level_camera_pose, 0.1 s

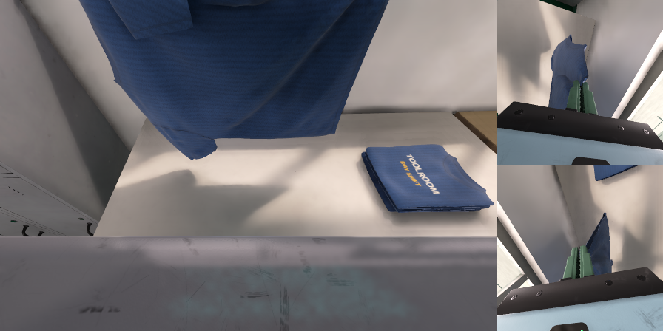R 290 -1 471, 0 93 37, -1 37 -93, 4. L -293 -1 470, 2 93 36, -1 -36 93, 3. Base. Head 0 52. Camera 1431, 0 79 61, 100 0 0
R573500368500593537499537407004 L427500367502593536499464593003 B500500500 E500500

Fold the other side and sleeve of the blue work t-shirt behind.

R574499366500592538499538408002 L428499366501593537499463593003 B466478500
